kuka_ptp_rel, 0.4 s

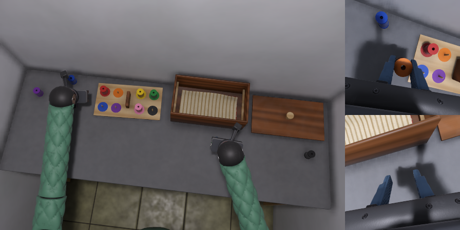R joints -5 22 -9 116 10 -83 28, 624 -316 114, 42 -7 -91, -18 -98 -1, 44. L joints 16 8 -6 90 8 -80 4, 833 270 99, 42 -1 -91, -4 -100 0, 29. Torso joints 938. Camera 363 -103 1288, 30 -1 -95, -2 -100 1

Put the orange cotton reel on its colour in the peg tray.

R: PTP_REL {A1 -3.96, A2 4.13, A3 7.15, A4 -0.32, A5 4.55, A6 2.54, A7 0.21}
L: PTP_REL {A1 1.78, A2 -1.69, A3 -2.34, A4 -2.07, A5 -0.19, A6 0.24, A7 -0.81}
L: GRIP(25.7)
